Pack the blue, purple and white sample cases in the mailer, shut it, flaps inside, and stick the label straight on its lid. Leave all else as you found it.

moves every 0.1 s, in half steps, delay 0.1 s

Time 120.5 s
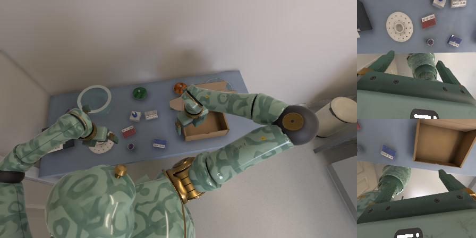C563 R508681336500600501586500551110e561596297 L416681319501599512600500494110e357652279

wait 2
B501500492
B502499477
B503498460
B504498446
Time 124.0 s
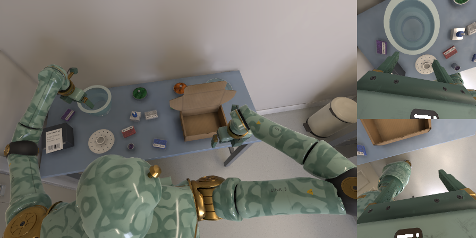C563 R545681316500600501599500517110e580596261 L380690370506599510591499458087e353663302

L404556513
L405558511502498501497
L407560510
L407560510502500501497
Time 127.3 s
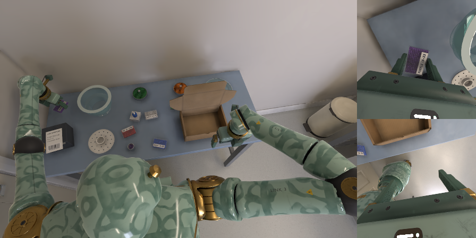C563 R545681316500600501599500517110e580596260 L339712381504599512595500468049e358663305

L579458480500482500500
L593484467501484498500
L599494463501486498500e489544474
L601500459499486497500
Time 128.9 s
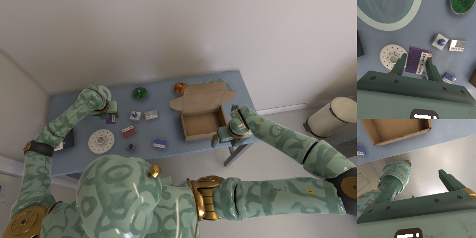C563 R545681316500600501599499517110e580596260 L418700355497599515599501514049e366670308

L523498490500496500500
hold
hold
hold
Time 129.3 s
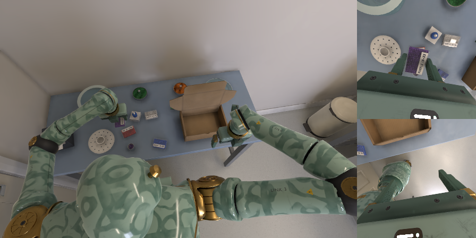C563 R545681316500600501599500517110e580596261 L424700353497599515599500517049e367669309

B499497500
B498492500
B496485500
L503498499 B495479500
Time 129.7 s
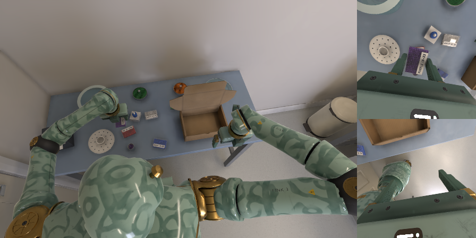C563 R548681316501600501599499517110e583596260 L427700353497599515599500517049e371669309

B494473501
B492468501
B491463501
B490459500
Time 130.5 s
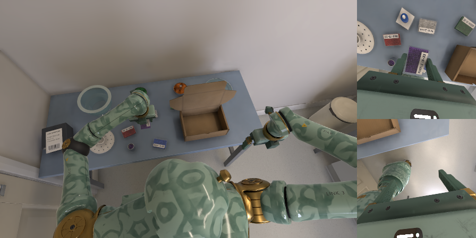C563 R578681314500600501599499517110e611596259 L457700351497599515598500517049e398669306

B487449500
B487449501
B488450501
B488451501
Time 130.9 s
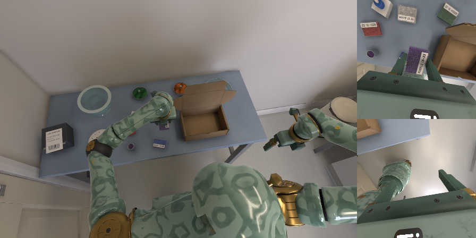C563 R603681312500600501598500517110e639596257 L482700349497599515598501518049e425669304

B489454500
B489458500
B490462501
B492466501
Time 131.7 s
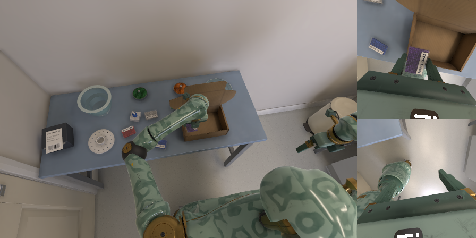C563 R632681310500600501598500518110e668596255 L511700347497599515598501518049e455669302

hold
hold
hold
hold
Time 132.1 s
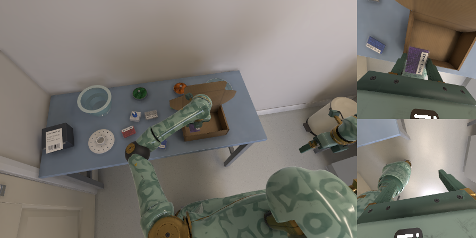C563 R633681310500600501598500518110e669596255 L512700347497599515598500518049e456669302

hold
hold
hold
L531512525
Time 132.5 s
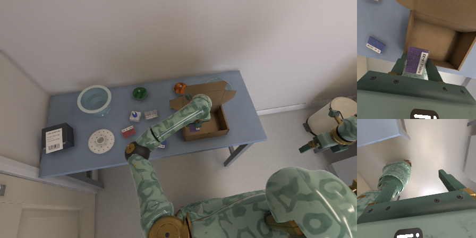C563 R633681310500600501598500518110e669596255 L512700347497599515598501518049e456669302

L562526549500502500500
L574540558
L564550554503502499500e588540506
L542566541e569548494
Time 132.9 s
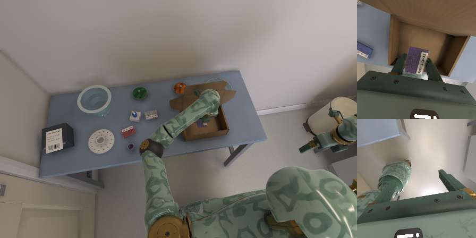C563 R634681310500600501598500518110e669596255 L525707358497599514599501517049e473674305

L524578527e545548484
L510584519
L501582513
L500568506
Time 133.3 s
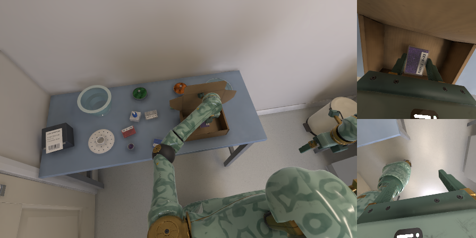C563 R633681310500600501598500518110e669596255 L528724363497599514599500517049e481682302

L499552502501500498517
L500530500
hold
hold
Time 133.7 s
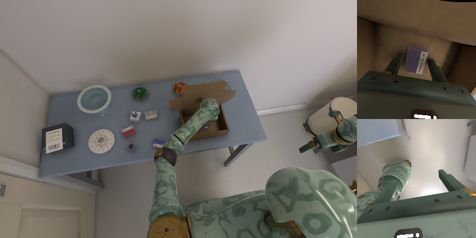C563 R633681310500600501598500518110e669596255 L528732363498599515599500517066e481685301

hold
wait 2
L500460494
L501420487
L493402484502502501500
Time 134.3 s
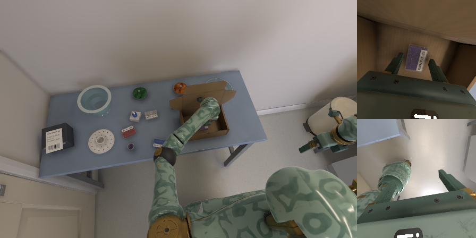C563 R633681310500600501598500518110e669596255 L528724362498599515599500517066e480683302

L481408477502504501506
L454426469502508501500
L430446461504512502508
L412466456504514500500
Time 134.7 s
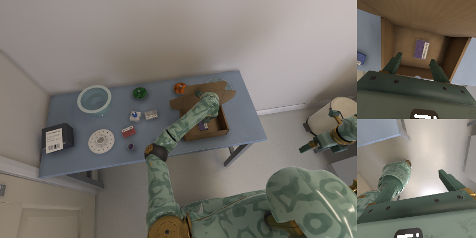C563 R633681310500600501598500518110e669596255 L519708356498598518599500511078e467678302

L407478453504514500506e403506458
L405490453504514500500e407514447
L405498453504516500505e413516437
L405506453506516500500e418520426
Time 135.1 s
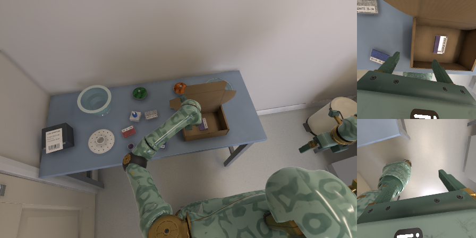C563 R633681310500600501598500518110e669596255 L500706346501597522600499500089e448680291

L405514453506516500506e425526418
L407524453506514500500e436530409
L409530454506514502505e442528403
L409532454506514502500e449522397
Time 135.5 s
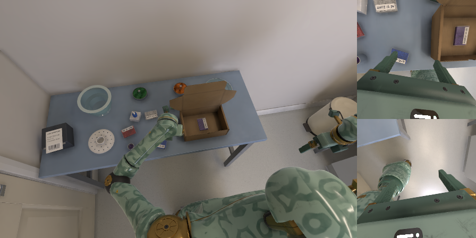C563 R633681310500600501598500518110e669596255 L480710337504596527599499490100e434686272

L416532457504514500500e456516402
L447520472e474506437
L480508490501504503500
hold
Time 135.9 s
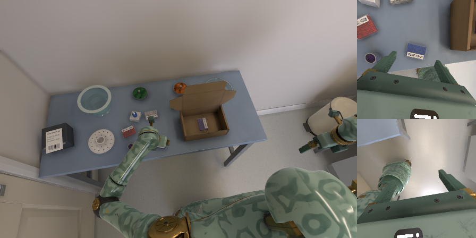C563 R633681310500600501598500518110e669596255 L469714330506595529599499483100e428688259

L502498501500500500500
hold
L499500497
hold
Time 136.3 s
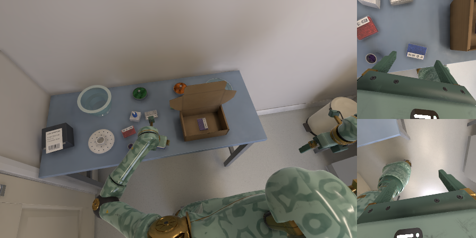C563 R633681310500600501598500518110e669596255 L469714331505595529598500483100e428688258

L502506501
L504534512
L506566522500502500497
L505576519
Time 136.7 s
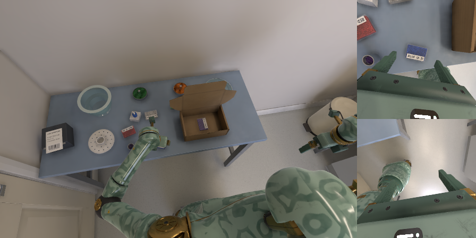C563 R633681310500600501598500518110e669596255 L469722333506596529598500482097e431692258

L504570510e530540484
L503546503
L500524500
L500508500
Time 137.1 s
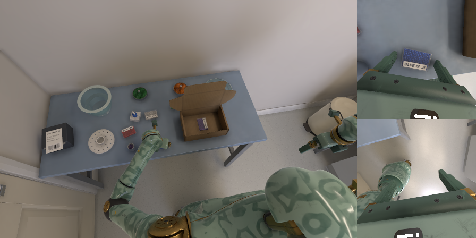C563 R633681310500600501598500518110e669596255 L470732334506596529598500482097e435698256

hold
hold
L498500499500500500487
hold
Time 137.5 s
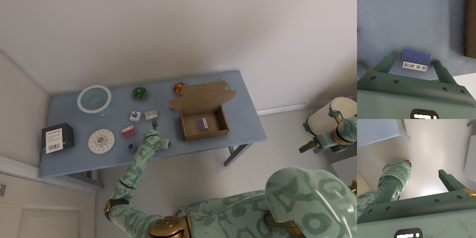C563 R633681310500600501598500518110e669596255 L470733334505596529598500482093e435698255

hold
hold
L501500498500500500485
hold
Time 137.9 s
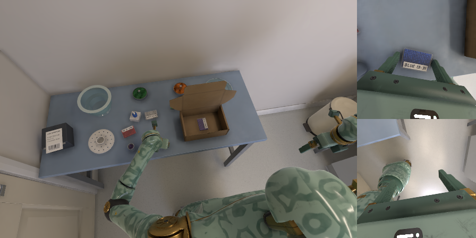C563 R633681310500600501598500518110e669596255 L470733334505596529598500482072e435698255

hold
L500500500
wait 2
L504470502500498500494
L510438506
L531426519499492502500
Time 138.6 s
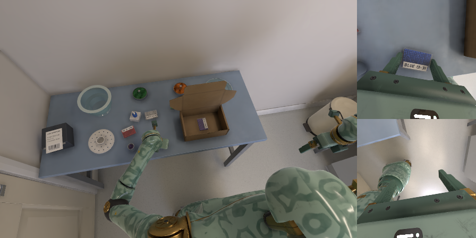C563 R633681310500600501598500518110e669596255 L470729335505596529599500483071e434696258

L554434533499486502500
L568438540500482500500
L573440543501480498500
L575442544501480498500e550468589
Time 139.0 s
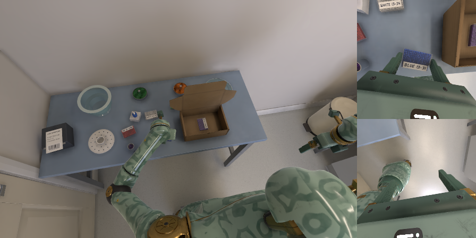C563 R633681310500600501598499518110e669596255 L482715342502596529600500493071e440690276

L578448542500480500500e556464585
L583456540500482500500e561464579
L587468540502484501500e568466571
L593482536503488499500e575478559
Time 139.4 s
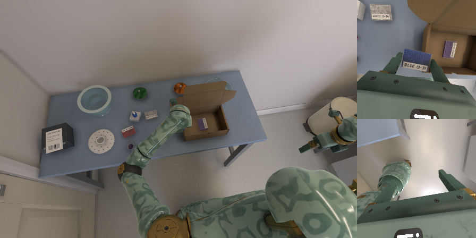C563 R633681310500600501598499518110e669596255 L498705351498596529600500507071e453682293

L597496533501490498500e583488547
L598510529501492498500e589498536
L595522528503492499500e589506525
L575544524
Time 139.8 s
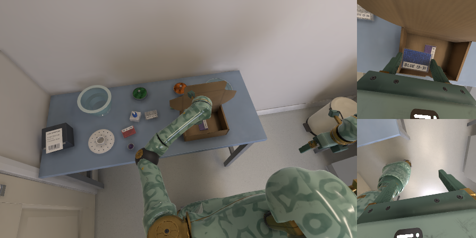C563 R633681310500600501598499518110e669596255 L516704357496596528599500514071e466680300

L552562521501498498500
L526578517
L505580513
L497572507
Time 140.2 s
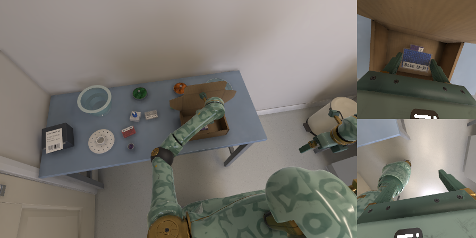C563 R633681310500600501598499518110e669596255 L528718362495596528599500516071e479686300

L497554503502500501517
L498530499
L498512499
hold
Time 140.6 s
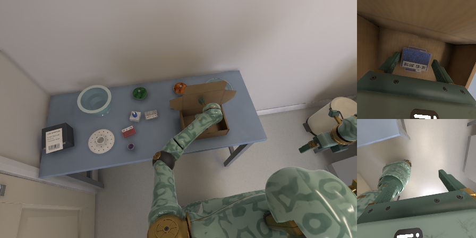C563 R633681310500600501598500518110e669596255 L528728363495596529599501516088e479689298

hold
hold
hold
hold
L501458492
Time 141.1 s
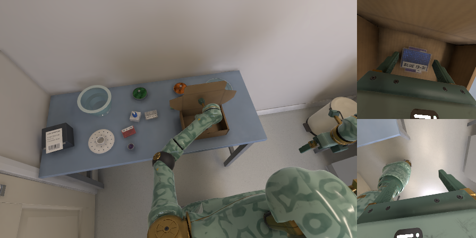C563 R633681310500600501598500518110e669596255 L528728363495596529599500516088e479689298

L497418486
L478406485498510499500
L453420483497520501500
L430446487497530503500
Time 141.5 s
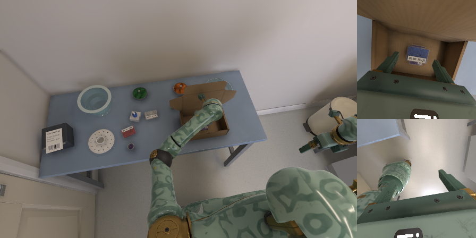C563 R633681310500600501598500518110e669596255 L523711360497596529600500510088e474684300

L413470491494536504497
L406486492494538504500
L406488492495538502500
L406488492495538502500e439502469
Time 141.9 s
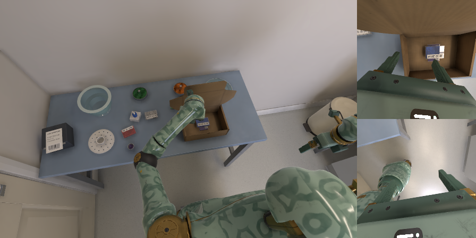C563 R633681310500600501598500518110e669596255 L505707358502596526598502483085e458683295

L408488493494538504500e447500470
L411494496496538505500e455498473
L418496501497536503497e461496478
L424500506495536502500e476498486
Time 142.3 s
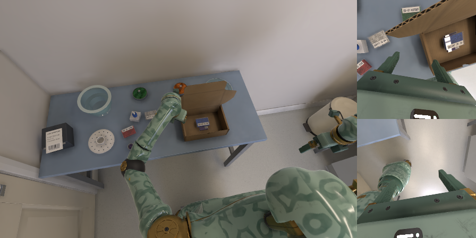C563 R633681310500600501598500518110e669596255 L488705357506597523591503459084e450683291

L433502512494538504500
L439506518496538505500
L443508522497538503500
L448512526497538503500
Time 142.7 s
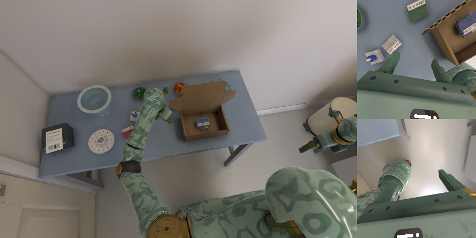C563 R633681310500600501598500518110e669596255 L473706361511598516574503433082e447682289

L453516531496538505497
L458518535496538505500
L460516535497538503500
L460518535498538504500
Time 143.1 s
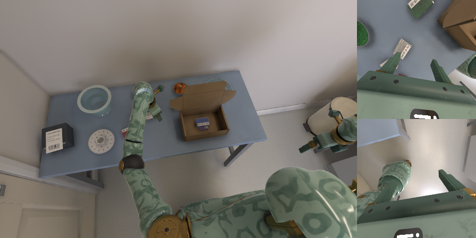C563 R633681310500600501598500518110e669596255 L463710368513599509553501415079e451679294

L459518537498538506500
L461518538498538506500
L463516537498536504500
L478510523498522504500
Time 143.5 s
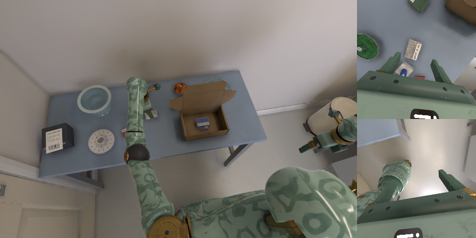C563 R633681310500600501598499518110e669596255 L455714375513599503528499404079e457669302

L492502510501508503500
hold
hold
hold
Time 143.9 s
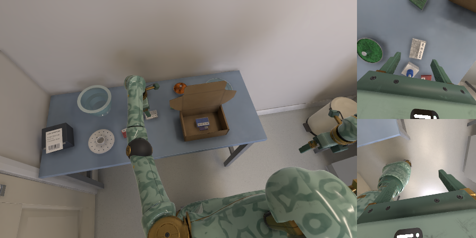C563 R633681310500600501598500518110e669596255 L454715376512599503524500403079e458667303

R496500500501502503500 L500498500
R486500503501504507500
R471502508503510514500e506506507
R456502512504516521500e506508511
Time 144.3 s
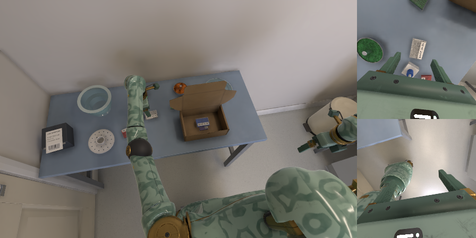C563 R630682311495600502599504514110e670597256 L454715376512599503524500403079e458667303

R441500517503522529500e510514513
R426496522504530538500e512520513
R413488529503538546500e515526517
R402478534497544555500e518530520
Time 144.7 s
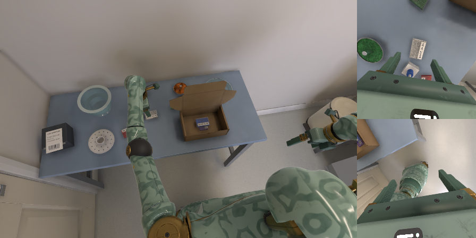C563 R615681316471595508595530494110e672601259 L454715377512599503524500403079e458667303

R395466540494552562500e521536522
R394452548488560571500e521540522
R398436556479566578500e523546524
R409422564471570583500e522552526
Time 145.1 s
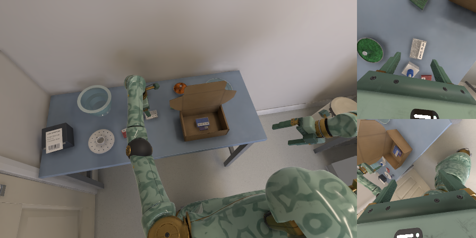C563 R594672325434573520560566455110e676608264 L454715376512599503524500403079e458667303

R424410575461574590500e523558524
R447404582453578595500
R474408591442580600500
R501416598434580605500
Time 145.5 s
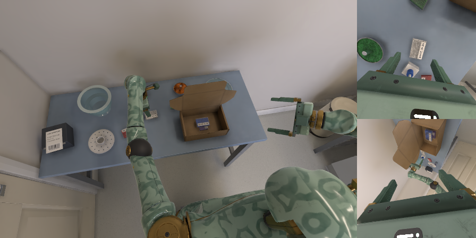C563 R582653342417532545480557420110e680620270 L454715377512599503524500403079e458667303

R530436603428580609500
R554460600423578609500
R573490592419576609500e505576524
R586522580417576609500e502572520
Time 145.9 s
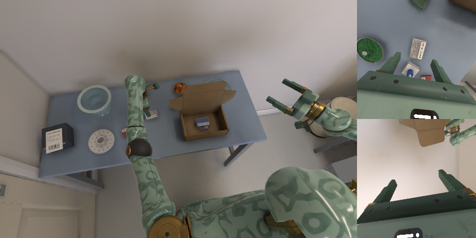C563 R592644362437508577424472441110e682634274 L454715377512599503524500403079e458667303

R590554565416576606500
R588580544415574602500e498576516
R582598522418570596500e494570510
R570602503422568587500e493568508
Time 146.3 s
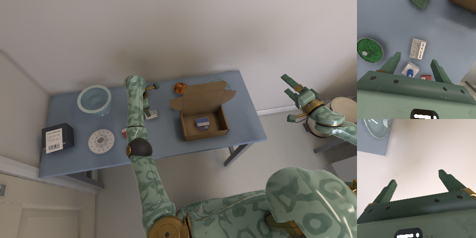C563 R609659373472527592460409514110e682649278 L454715377512599503524500403079e458667303

R555600486427562578500e489568506
R539592473433556570500e488564504
R527582466436550562500e486558503
R515566463440542558500e486552503
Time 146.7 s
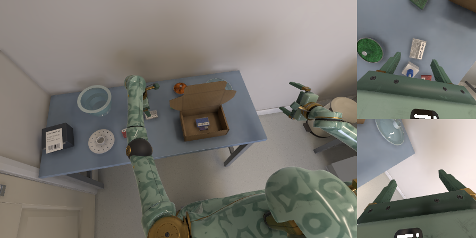C563 R618678368484560579523425562110e679662278 L454715377512599503524500403079e458667303

R507552462447536552500e487544501
R501540461451530547500e487540501
R495528464456526540500e487536501
R493522465462520536500e487532499
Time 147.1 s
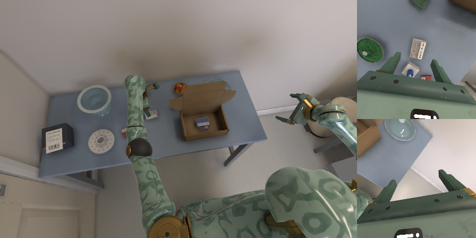C563 R619688361475578558558465573110e677671278 L454715376512599503524500403079e458667303

R492514471468516532500e490526498
R493510474472512527500e490522498
R492504477478510521500e492516499
R494502483483506515500e494512500
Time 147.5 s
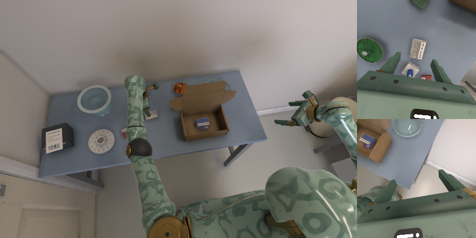C563 R617690355464582544570493571110e675676277 L454715377512599503524500403079e458667303

R496502488489504511500e496508500
R498500495e498504499
R499500497497500501500e500502500
hold
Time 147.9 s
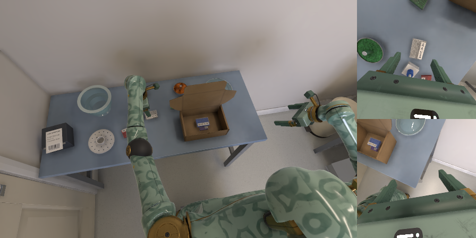C563 R616690354460582540571500570110e674678277 L454715377512599503524500403079e458667303

R501500498500500500500
hold
L503510499
L510542497
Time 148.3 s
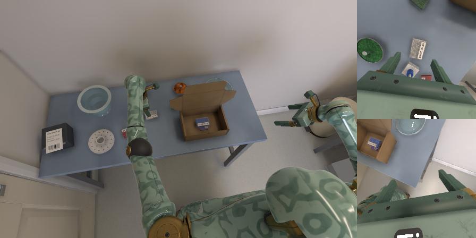C563 R617690354460582540571500570110e674678277 L454715377512599503524500403079e458667303

L516570498500498500496
R500498500 L513576499
L509562499
L503540499
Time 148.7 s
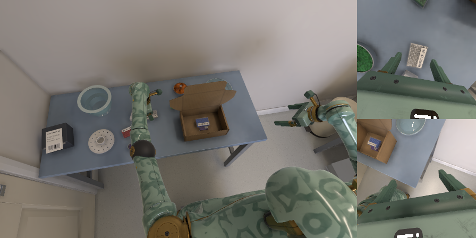C563 R617690354460583540571500570110e674678277 L457730376512599503525500403075e462671303

L500520500
hold
L500500500500500500497
hold
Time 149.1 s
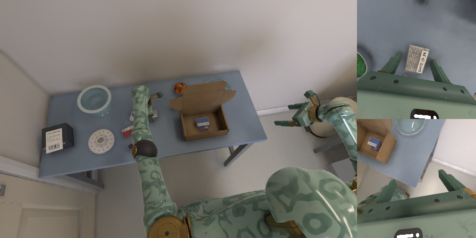C563 R617690354460582540571500570110e674678277 L457733376512599503525500403073e463671304

L500500500500500500489
hold
hold
L501498498500500500485
